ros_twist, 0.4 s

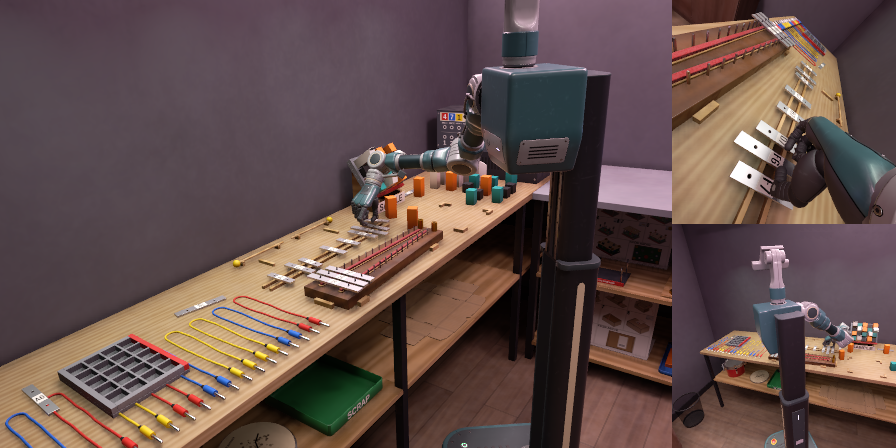R 361 -537 33, 0 1 -100, 65 76 0, 14, tips 17 26 107, 17 67 108, 7 44 74, -10 40 66, -21 39 59. Base. Camera 478 1205 670, 0 -94 -34, -100 3 -6

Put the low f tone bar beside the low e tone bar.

twist: {linear: {x: -0.005, y: 0.008, z: -0.044}, angular: {x: 0.00, y: 0.00, z: 0.00}}
gripper: {position: 0.014}
thumb: {thumb_x: 0.000, thumb_y: 0.000, thumb_z: 0.000}
index: {index_x: 0.000, index_y: 0.000, index_z: 0.000}
middle: {middle_x: 0.000, middle_y: 0.000, middle_z: 0.000}
ring: {ring_x: 0.000, ring_y: 0.000, ring_z: 0.000}
little: {little_x: 0.000, little_y: 0.000, little_z: 0.000}
cmd_vel: {linear: {x: 0.000, y: 0.000}, angular: {z: 0.000}}
